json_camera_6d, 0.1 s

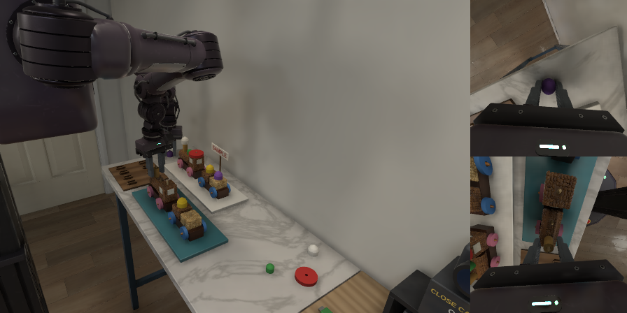R -262 48 1042, -4 90 43, -65 31 -70, 32. L -285 -16 1367, -5 90 43, 100 0 10, 27. Base. Camera 604, 4 -90 -43
{"right": {"position": [-0.262, 0.048, 1.042], "rotation": [0.762, 0.310, -0.569, -0.646, 0.306, -0.699], "gripper": 0.032}, "left": {"position": [-0.285, -0.016, 1.367], "rotation": [-0.085, -0.434, 0.897, 0.995, 0.004, 0.096], "gripper": 0.027}, "base": [0.000, 0.000, 0.000]}

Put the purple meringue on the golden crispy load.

{"right": {"position": [-0.261, 0.036, 1.036], "rotation": [0.762, 0.311, -0.568, -0.646, 0.307, -0.699], "gripper": 0.032}, "left": {"position": [-0.284, -0.029, 1.361], "rotation": [-0.085, -0.436, 0.896, 0.995, 0.003, 0.096], "gripper": 0.027}, "base": [0.000, 0.000, 0.000]}
